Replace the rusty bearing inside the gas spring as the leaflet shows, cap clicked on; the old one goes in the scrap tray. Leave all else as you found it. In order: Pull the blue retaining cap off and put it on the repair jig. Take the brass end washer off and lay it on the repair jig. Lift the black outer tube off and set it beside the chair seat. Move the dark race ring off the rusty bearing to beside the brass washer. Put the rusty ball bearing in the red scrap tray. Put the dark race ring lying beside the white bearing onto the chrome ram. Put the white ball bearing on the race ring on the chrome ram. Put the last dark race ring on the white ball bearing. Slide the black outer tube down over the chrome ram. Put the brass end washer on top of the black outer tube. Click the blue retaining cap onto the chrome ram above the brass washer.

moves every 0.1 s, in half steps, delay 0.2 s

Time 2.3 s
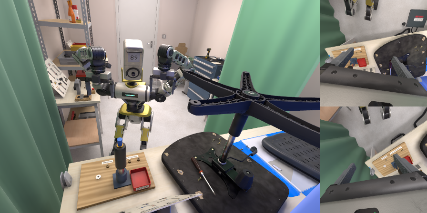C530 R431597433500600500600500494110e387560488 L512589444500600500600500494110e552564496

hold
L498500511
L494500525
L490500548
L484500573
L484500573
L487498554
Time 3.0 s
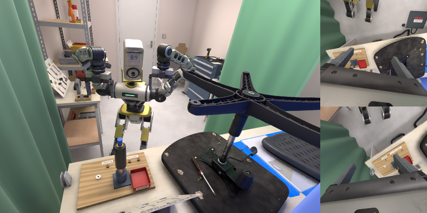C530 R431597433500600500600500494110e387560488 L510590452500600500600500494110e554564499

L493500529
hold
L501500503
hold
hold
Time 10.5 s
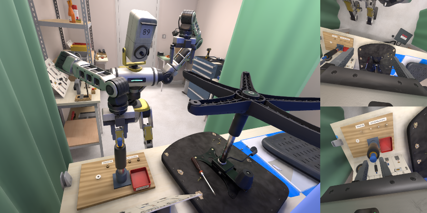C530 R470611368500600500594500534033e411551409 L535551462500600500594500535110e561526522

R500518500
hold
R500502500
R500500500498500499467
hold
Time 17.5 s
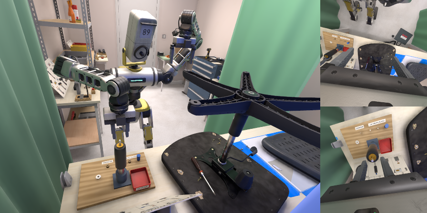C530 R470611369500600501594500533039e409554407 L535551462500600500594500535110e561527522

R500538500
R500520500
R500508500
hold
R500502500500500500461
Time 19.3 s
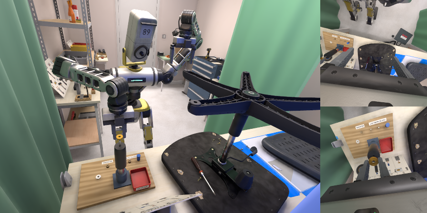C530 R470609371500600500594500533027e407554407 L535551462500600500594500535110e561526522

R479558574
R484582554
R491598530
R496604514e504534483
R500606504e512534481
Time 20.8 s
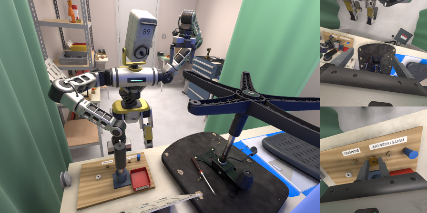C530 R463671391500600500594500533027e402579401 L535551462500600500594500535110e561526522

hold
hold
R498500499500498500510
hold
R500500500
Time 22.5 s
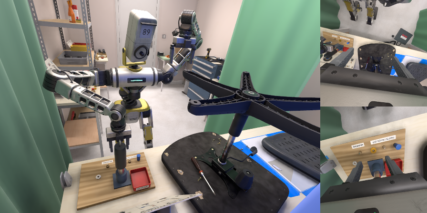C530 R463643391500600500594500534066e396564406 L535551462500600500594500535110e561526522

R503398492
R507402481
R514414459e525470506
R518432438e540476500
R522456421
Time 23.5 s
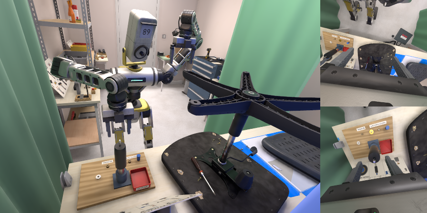C530 R469609371500600501594500534066e407556407 L535551462500600500594500535110e561526522

R498580499
R500562500e499518494
R502540501
R502524501
R500512500
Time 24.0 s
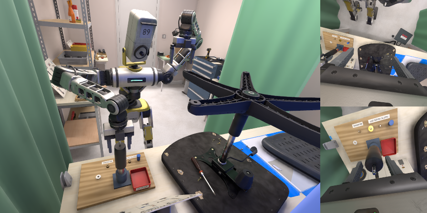C530 R470627368500600500594500534066e408563404 L535551462500600500594500535110e561526522

hold
R500500500
R500500500500500500460
R500500500500500500460
R500500500500500500460
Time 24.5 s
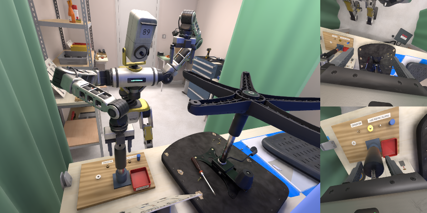C530 R470631369500600500594500534066e408564403 L535551462500600500594500535110e561526522

R500500500500500500490
R500500500500500500490
R500500500500500500490
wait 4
R500490500
R500480500
R500472500
R500468500
R500448500
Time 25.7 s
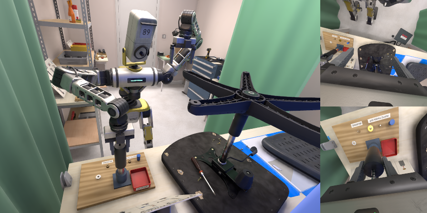C530 R470629369500600500594500534050e408564404 L535551462500600500594500535110e561526522

R500428500
R500412500
R500404500
R502400501e517458518
R502402501
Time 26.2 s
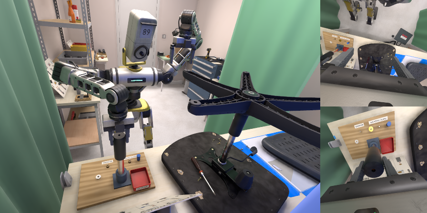C530 R470611369500600500594500534050e408556406 L535551462500600500594500535110e561526522

R497412498
R485428493
R460456477
R437482462
R415502451
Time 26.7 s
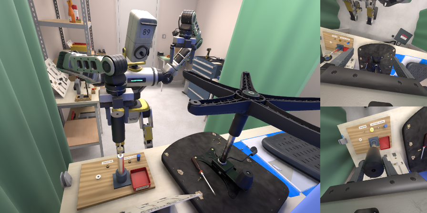C530 R469589368500600500594500534050e412550410 L535551462500600500594500535110e561527522

R411514450
R429540459e460520496
R453570473e461526494
R477594488e466534490
R493606496e473538490
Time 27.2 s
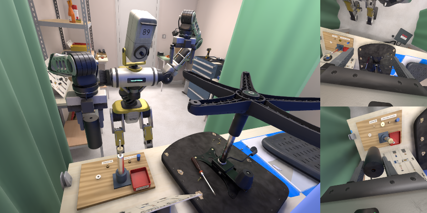C530 R449591356500600500594500534050e402553409 L535551462500600500594500535110e561526522

R500608500
R500608500
R500608500
R499608502
R501602503
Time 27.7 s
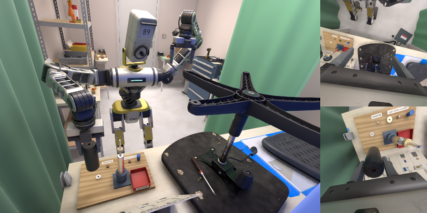C530 R446620354500600500594500534050e395564406 L535551462500600500594500535110e561526522

R499594502e503534492
R500570500e507526493
R500542500e505516496
R500516500
R500502500
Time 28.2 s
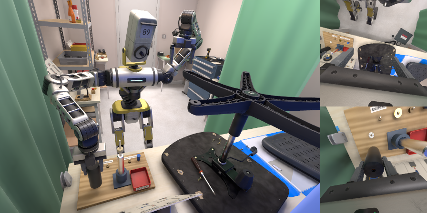C530 R446647355500600500594500534050e395575403 L535551462500600500594500535110e561527522

hold
hold
R502508501
R502516501
R500524500
R500528500
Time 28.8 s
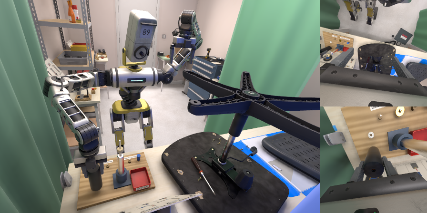C530 R446650354500600500594500534050e396576403 L535551462500600500594500535110e561527522

R500524500
R499516502
R499516502
R499518502500500500516
hold
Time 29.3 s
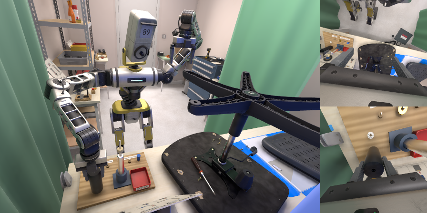C530 R446655354500600500594500534050e397578402 L535551463500600500594500535110e561527522

hold
hold
hold
hold
hold
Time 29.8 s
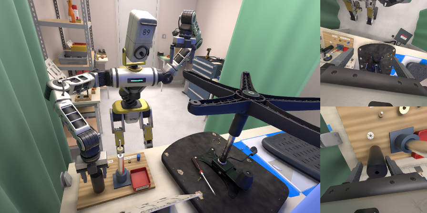C530 R446657355500600500594500534066e397579402 L535551463500600500594500535110e561527522

hold
hold
R500500500500500500460
R500500500500500500460
R498502499499500502460
R498502499500500500490
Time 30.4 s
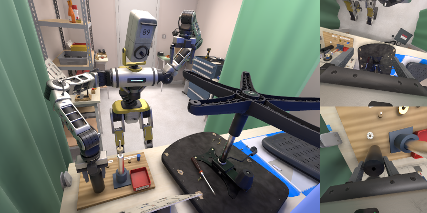C530 R446657355500600500594500534048e396579402 L535551462500600500594500535110e561527522

R498498499500500500490
R498486499499500502490
R500470500499500502500
R500446507
R495434518
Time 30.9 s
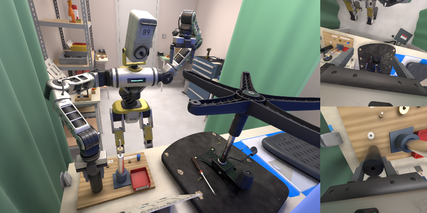C530 R446655355499600500594501534048e396579402 L535551462500600500594500535110e561527522

R484448544
R475474572e440472528
R477492592
R489496602
R520498598
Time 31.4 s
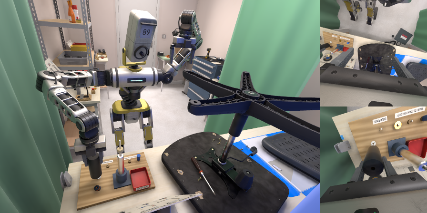C530 R442644366500600499594501534048e387572407 L535551462500600500594500535110e561527522

R550500589
R576500570e548484481
R592498554e571480474
R600498545e584484473
R601500543e589490476
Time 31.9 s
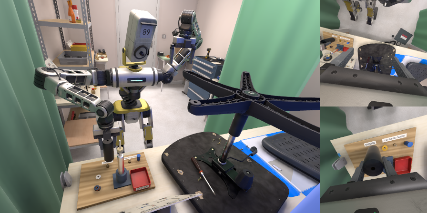C530 R453644389499600500594501534048e385569408 L535551462500600500594500535110e561526522

R599500542e590494482
R599498542e593496488
R599498542e594498494
R597498541e594500501
R595498541e593502507
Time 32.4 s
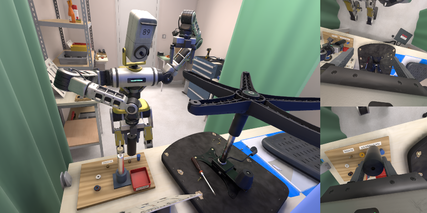C530 R480644401499600500594501534048e410566403 L535551462500600500594500535110e561526522

R590502538
R567520529
R543542518
R519560507
R504568500
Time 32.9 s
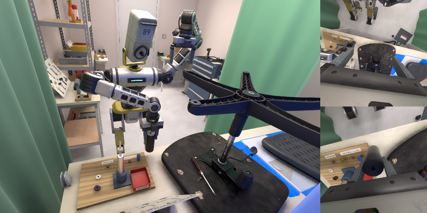C530 R502647411499600500594501534048e434568404 L535551462500600500594500535110e561526522

R498554499
R497532501
R500512500
R500502500
hold
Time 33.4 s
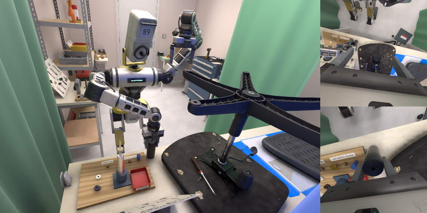C530 R504661411500600500594500534048e438577404 L535551462500600500594500535110e561526522

hold
R500502500500500500526
hold
hold
hold
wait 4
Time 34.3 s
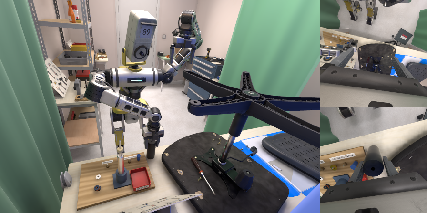C530 R504661411499600500594500534069e438577404 L535551462500600500594500535110e561527522

R500492500
R500478500
R498456499
R498432499e485456505
R485434493
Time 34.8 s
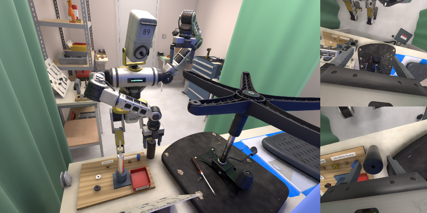C530 R504658411500600500594500534074e438576404 L535551462500600500594500535110e561527522

R463460484
R438490475500500500461
R417512466
R406526461
R403530459e412508493
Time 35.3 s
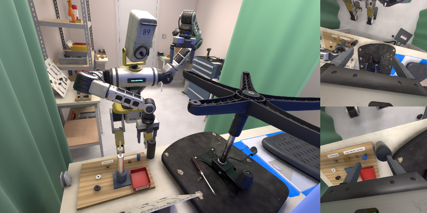C530 R494647407500600500594500534060e428568403 L535551462500600500594500535110e561527522

R403528459e415508500
R404528460e413510506
R403528459e417512511
R403528459
R405528456
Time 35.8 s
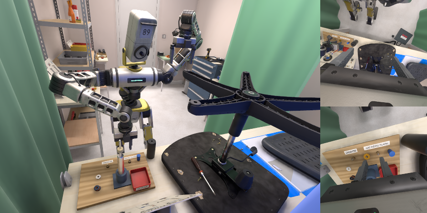C530 R467655396500600500594500534035e404570402 L535551462500600500594500535110e561527522

R406528454
R419526441e440532519
R438522422e469536508
R465516406e506522494
R497508396
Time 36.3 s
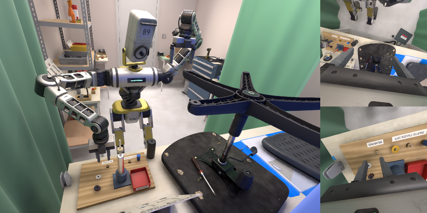C530 R443662381500600500594500534035e384577407 L535551463500600500594500535110e561527522

R519508403
R526514419
R519522444
R511528471
R505524492
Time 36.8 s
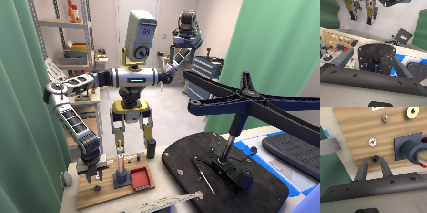C530 R444666357500600500594500534035e394583403 L535551462500600500594500535110e561527522

R503512499
hold
hold
R499510502
R501520503
